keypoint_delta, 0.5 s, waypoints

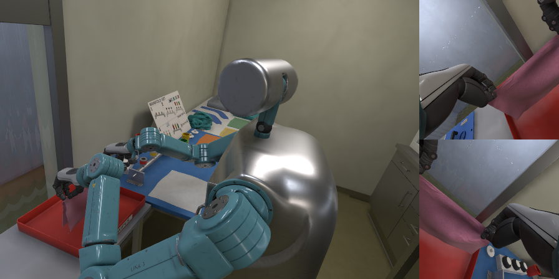R -288 548 798, -24 97 8, -92 -25 30, 0, tips 11 48 119, 20 38 121, 5 62 124. L -344 541 605, -23 97 8, 92 24 -30, 0, tips 19 -45 121, 24 -60 125, 4 -54 124. Base. Camera 724, 7 41 91, 98 -17 0

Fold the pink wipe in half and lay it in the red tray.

R566479480502501498501501498t507515493i498488493m500495498 L567484478500500500500500500t500479489i496520491m501508496 B500500500
